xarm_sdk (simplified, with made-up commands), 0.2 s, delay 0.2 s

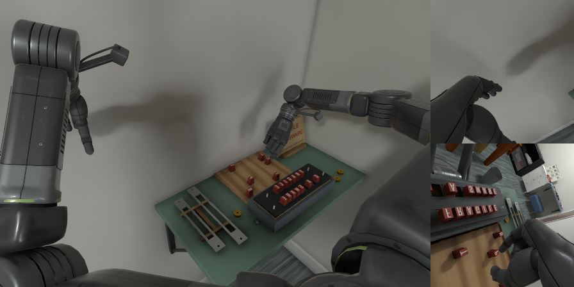R 523 -312 121, 24 17 -95, -56 83 1, 14, tips 15 27 124, 15 68 126, 7 43 73, -10 41 65, -22 39 59. L 556 287 414, 0 0 -100, -100 0 0, 96, tips 15 12 123, 21 -106 124, 4 -106 125, -13 -107 122, -28 -104 102. Base. Camera 18 349 704, 66 -51 -56, -61 -79 0
right.set_servo_cartesian([523.2, -312.3, 120.6, 179.5, 17.5, -146.3])
right.set_gripper_position(122)
right.move_thumb(15.0, 26.7, 124.0)
right.move_index(14.9, 67.7, 125.6)
right.move_middle(6.7, 43.3, 72.6)
right.move_ring(-10.0, 40.6, 65.1)
right.move_little(-21.6, 39.4, 59.0)
left.set_servo_cartesian([555.7, 287.2, 413.6, -179.9, -0.1, -90.0])
left.set_gripper_position(850)
left.move_thumb(15.1, 12.0, 123.1)
left.move_index(21.1, -105.7, 124.2)
left.move_middle(4.0, -106.2, 125.3)
left.move_ring(-12.5, -106.9, 121.5)
left.move_little(-28.1, -104.4, 102.2)
base.move(0.0, 0.0, 0.0)

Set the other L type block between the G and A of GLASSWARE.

right.set_servo_cartesian([606.7, -360.3, 68.5, 179.7, 35.2, -176.8])
right.set_gripper_position(120)
right.move_thumb(15.0, 26.8, 124.0)
right.move_index(15.3, 67.2, 124.7)
right.move_middle(5.7, 43.3, 74.6)
right.move_ring(-10.0, 40.6, 66.1)
right.move_little(-20.7, 39.5, 59.7)
left.set_servo_cartesian([555.7, 286.6, 413.8, -180.0, -0.1, -90.0])
base.move(0.0, -0.1, 0.0)
